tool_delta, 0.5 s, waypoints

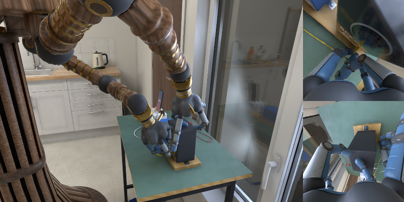R 172 389 749, 25 94 24, -79 6 61, 25, tips 0 -23 163, 146 0 158, 0 22 162, -146 0 157. L 72 508 739, 46 88 12, 85 -47 23, 0, tips 0 -33 117, 10 -2 179, 0 6 154, -11 -2 179. Base. Camera 1369, 0 33 94, 100 0 0

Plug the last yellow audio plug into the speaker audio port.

R501501505501500500518t500500500i500500501m504518511r500500500 L500506503499500500501t500498504i486508491m500509492r515508492 B500500500
